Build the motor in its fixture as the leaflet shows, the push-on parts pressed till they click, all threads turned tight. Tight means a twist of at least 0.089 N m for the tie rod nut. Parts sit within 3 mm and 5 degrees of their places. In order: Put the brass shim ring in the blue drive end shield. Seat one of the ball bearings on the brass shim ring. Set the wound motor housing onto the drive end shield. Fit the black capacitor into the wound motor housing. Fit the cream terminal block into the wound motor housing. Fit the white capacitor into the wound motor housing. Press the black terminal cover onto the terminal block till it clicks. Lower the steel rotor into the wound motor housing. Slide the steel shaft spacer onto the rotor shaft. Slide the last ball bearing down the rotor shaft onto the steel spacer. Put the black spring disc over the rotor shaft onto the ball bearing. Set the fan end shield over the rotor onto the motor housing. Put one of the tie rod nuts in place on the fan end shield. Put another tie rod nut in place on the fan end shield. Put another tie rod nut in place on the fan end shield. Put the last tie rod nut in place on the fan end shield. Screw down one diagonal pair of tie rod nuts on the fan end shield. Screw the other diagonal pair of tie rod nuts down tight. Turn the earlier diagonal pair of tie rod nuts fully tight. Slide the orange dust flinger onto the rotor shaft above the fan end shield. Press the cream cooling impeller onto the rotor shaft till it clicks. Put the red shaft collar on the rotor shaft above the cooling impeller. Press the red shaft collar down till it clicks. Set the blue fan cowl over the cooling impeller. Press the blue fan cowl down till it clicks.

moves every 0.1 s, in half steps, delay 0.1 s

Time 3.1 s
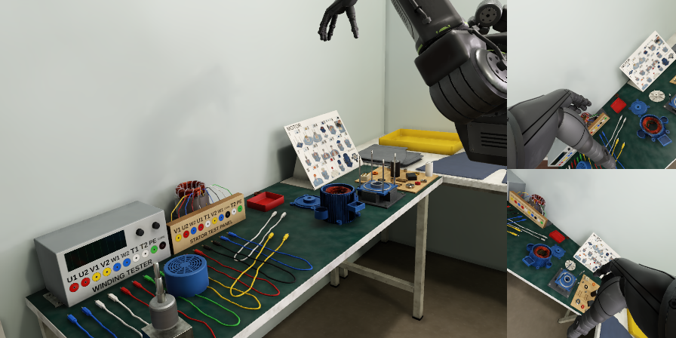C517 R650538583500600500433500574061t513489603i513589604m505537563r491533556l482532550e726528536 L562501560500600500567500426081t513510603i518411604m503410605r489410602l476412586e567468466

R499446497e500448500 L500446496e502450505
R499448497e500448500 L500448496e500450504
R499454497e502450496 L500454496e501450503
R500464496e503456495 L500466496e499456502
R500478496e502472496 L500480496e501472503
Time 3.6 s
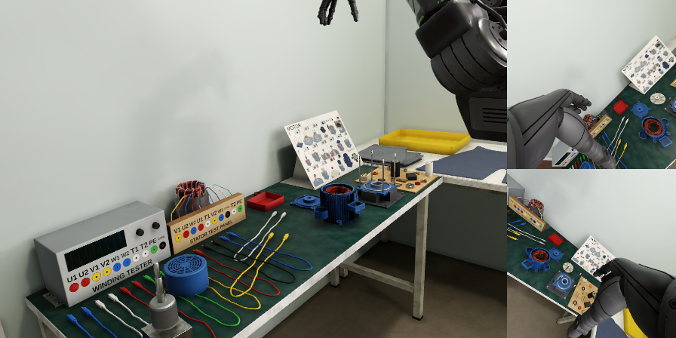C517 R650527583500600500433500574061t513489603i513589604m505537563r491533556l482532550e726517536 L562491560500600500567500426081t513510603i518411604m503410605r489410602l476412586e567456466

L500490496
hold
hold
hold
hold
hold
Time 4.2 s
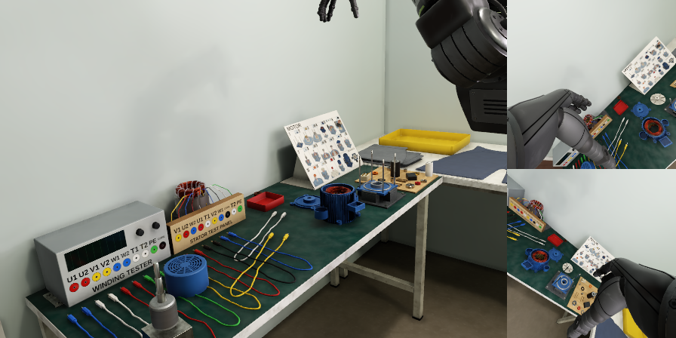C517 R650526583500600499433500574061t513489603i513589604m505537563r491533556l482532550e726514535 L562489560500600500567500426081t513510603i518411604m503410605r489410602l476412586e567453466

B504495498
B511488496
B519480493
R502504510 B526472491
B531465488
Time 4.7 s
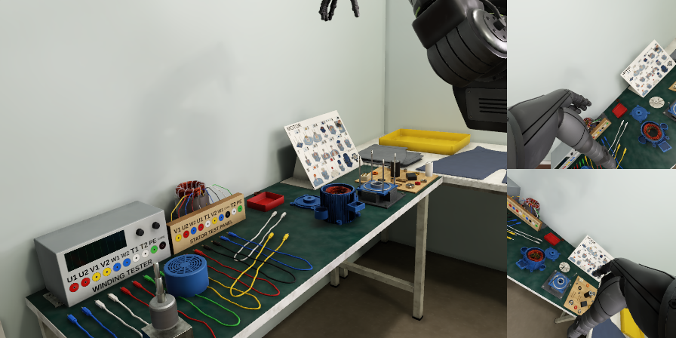C517 R653525590500600500434500575061t513489603i513589604m505537563r491533556l482532550e728513541 L565489567500600500566500425081t513510603i518411604m503410605r489410602l476412586e568453474

B536460487
B540456485
B543452484
B544450483
B545450483
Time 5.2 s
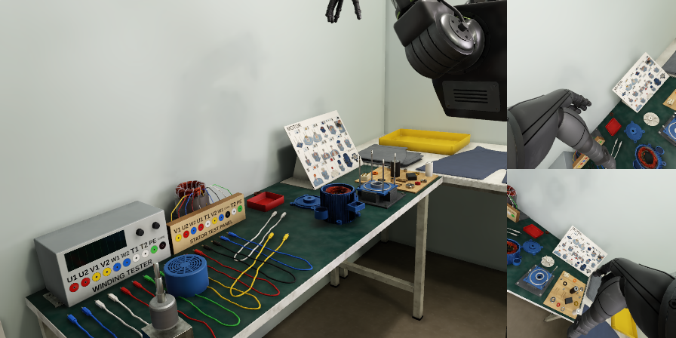C517 R665526622500600500438500579061t513489603i513589604m505537563r491533556l482532550e736514566 L575489604500600500562500421081t513510603i518411604m503410605r489410602l476412586e573453507

B544451483
B542454484
B538458486
B534463488
B529468489
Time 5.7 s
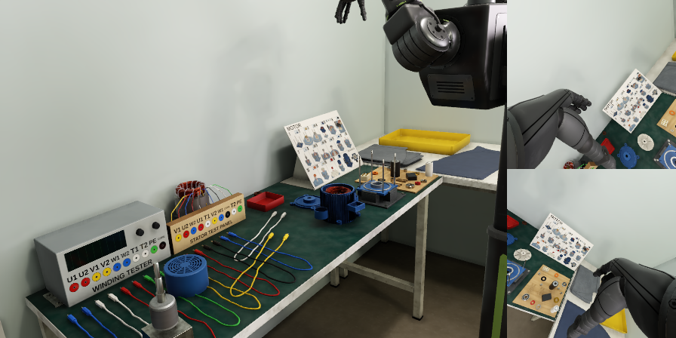C517 R679526654500600499443500582061t513489603i513589604m505537563r491533556l482532550e748514594 L589490642500600499557500418081t513510603i518411604m503410605r489410602l476412586e581452545

B522475491
B515483494
B508491497
hold
hold
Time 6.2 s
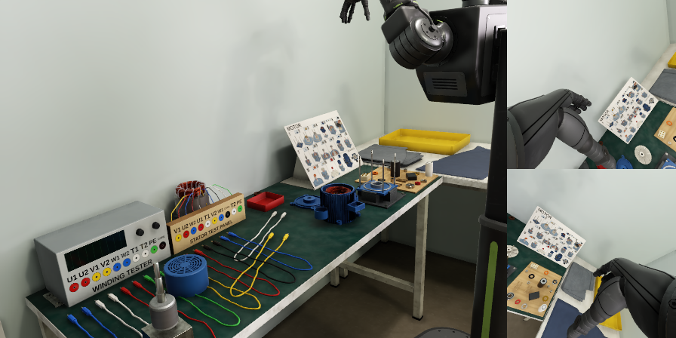C517 R686526666500600499445500584061t513489603i513589604m505537563r491533556l482532550e754514606 L596489656500600499555500417081t513510603i518411604m503410605r489410602l476412586e586452562

hold
hold
hold
hold
hold
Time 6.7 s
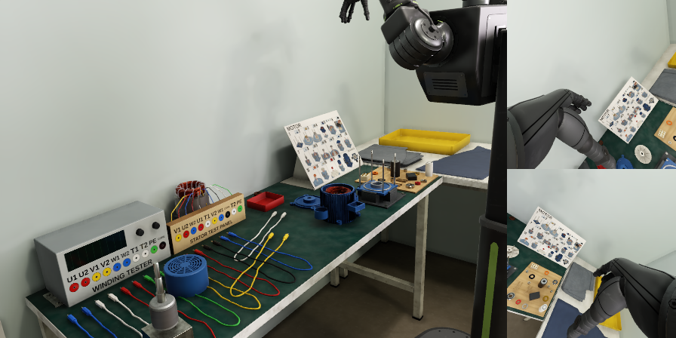C517 R686526666500600499445500584061t513489603i513589604m505537563r491533556l482532550e754513607 L595489656500600500555500417081t513510603i518411604m503410605r489410602l476412586e586453563

hold
hold
R497530496500502500500t500505501i500495501 L479518479500506500500e464500491
R496568500502506501500t500509500i500490499e505524485 L459542466500514500500e430498475
R492604503503510499500t500512496i500488494e508540479 L437566451498520499500e388506461
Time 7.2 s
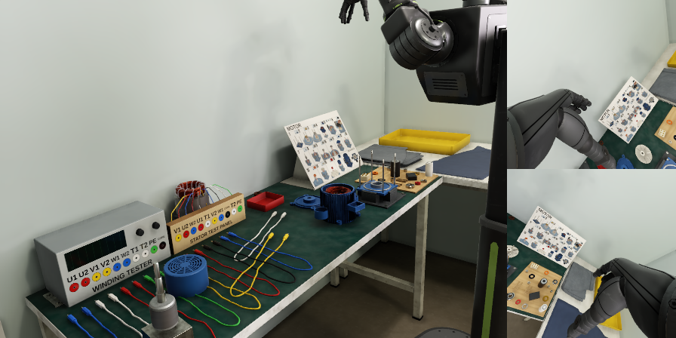C517 R686528666500600500446500584057t513492604i513586605m505537563r491533556l482532550e754514606 L594491654500600500554500416081t513510603i518411604m503410605r489410602l476412586e585452562

R488622501504512500500t500513489i500487487e506550478 L423580438498524499500e367520453
R487634500506512501500t500512487i500490488e504552478 L416586430498524499500e368528447
R486638502506510501500t500510495i500496499r500501499e501554480 L413588427498524499500e384532441
R487640505506510501500t501517497i502484496m500500498r500500498l501501498e495554487 L415590427498522499500e398532439
R488638507506510501500t500501497i500499498m500500499r500501500l501500500e489556495 L417590428498522499500e408536437
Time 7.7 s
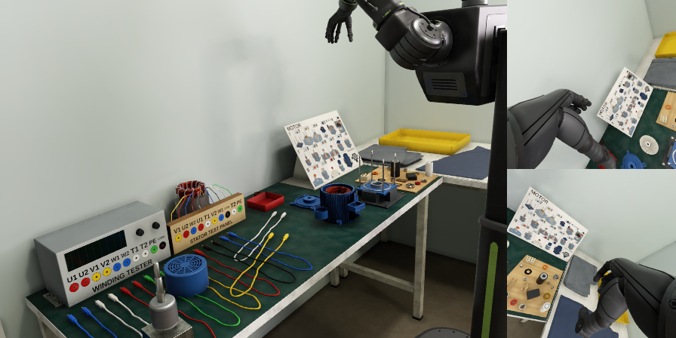C517 R683555667500600503452498588030t513511594i513569595m505537562r491534556l482532550e755523602 L577508641500600499539499408081t513510603i518411604m503410605r489410602l476412586e560455551

R483638512506510501500t500509497i501490496m500500499r500500499l500500499e486544506 L416592430500520500500e415540436
R478638514506512501500t500494497i499507499m500500501r500500501l500500501 L416592430501520498500e416550435
R473638518504512502500t499495499i499505500 L413592431501520498500e410570434
R475636523502514501500e468508556 L414592429499520497500e406590432
R475632532502518501500e454570535 L412592430498520499500e414600429
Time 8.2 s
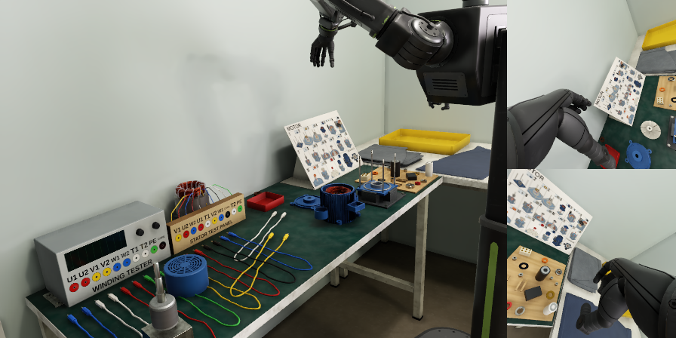C517 R679585671499600506460495591026t513513590i513566591m505537562r492534556l482533550e752530605 L560528627501600500524500403081t513510603i518411604m503410605r489410602l476412586e541465537

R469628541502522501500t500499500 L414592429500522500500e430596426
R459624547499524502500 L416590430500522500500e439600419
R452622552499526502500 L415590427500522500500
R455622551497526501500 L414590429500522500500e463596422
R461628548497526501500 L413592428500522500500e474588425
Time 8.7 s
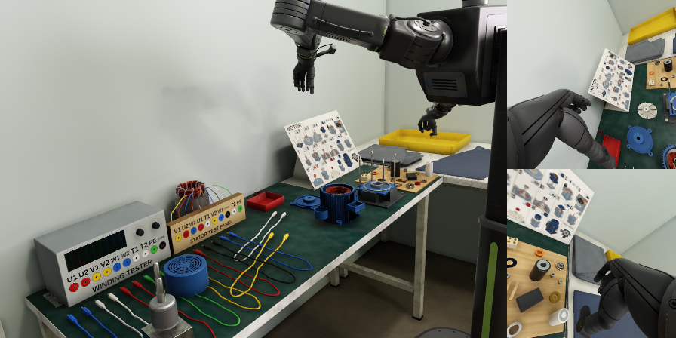C517 R672612680499600505475495597029t513511591i513568592m505537562r492534556l482533550e739551609 L542547613501600500508500400081t513510603i518411604m503410605r489410602l476412586e525486520

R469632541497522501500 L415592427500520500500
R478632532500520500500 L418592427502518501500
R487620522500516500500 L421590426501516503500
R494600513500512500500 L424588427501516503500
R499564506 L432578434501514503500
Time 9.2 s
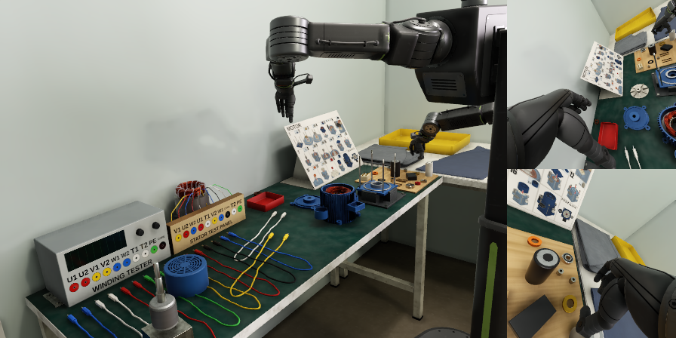C517 R665639688499600503489496599029t513511591i513568592m505537562r492534556l482533550e717570609 L524567598501600500494500400081t513510603i518411604m503410605r489410602l476412586e522502504

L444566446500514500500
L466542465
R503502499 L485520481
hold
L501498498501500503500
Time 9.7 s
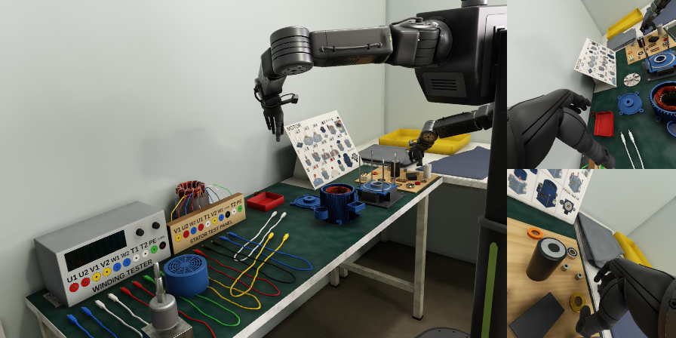C517 R665645688500600504491496600029t513511591i513568592m505537562r492534556l482533550e711573609 L515578589501600500487500401081t513510603i518411604m503410605r489410602l476412586e522508498

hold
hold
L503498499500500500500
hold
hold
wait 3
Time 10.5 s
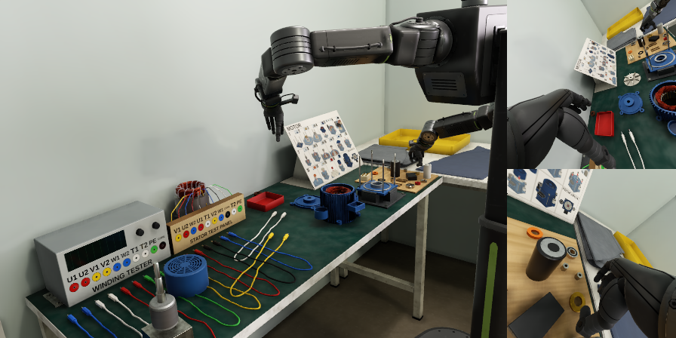C517 R665645688500600504491496600029t513511591i513568592m505537562r492534556l482533550e711573609 L515578589500600500487500401081t513510603i518411604m503410605r489410602l476412586e522508498

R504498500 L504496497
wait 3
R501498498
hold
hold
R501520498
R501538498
